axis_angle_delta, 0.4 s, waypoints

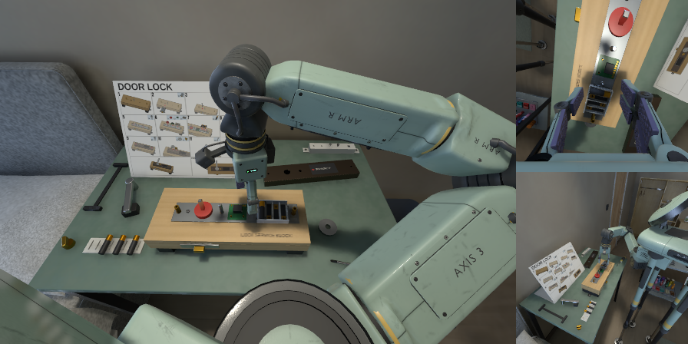R 464 146 172, 0 0 -100, 81 58 0, 60. Base. Head 22 48. Camera 229 29 534, 62 25 -74, 37 -93 0

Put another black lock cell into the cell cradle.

position: -5.1 9.5 -0.4; rotation: 0.00 0.01 1.00 44.8; gripper: 6.4
base: 0.0 0.0 0.0
head: -0.2 -0.1
